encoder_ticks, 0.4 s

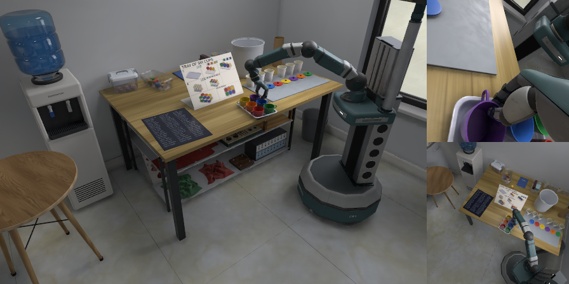R joints 18 53 63 90 171, 591 -182 790, 22 3 -98, -96 18 -21, 0, tips 15 39 124, 20 55 125, 4 53 125. Torso joints 477. Base. Camera 919 1622 1678, 0 -83 -56, -100 3 -4
2252,2646,2764,3070,3993,0,15,39,124,20,55,125,4,53,125,477,0,0,2048

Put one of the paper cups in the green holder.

2252,2646,2764,3070,3993,18,15,31,125,21,63,126,4,64,125,477,0,0,2048
